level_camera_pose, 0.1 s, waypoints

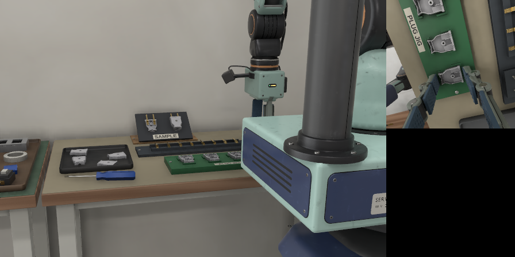R 164 290 973, 1 100 1, -24 -1 97, 47. Base. Camera 1179, 0 25 97, 100 -1 0
R541572493501600501476499597047 B500500500

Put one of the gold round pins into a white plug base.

R540568495
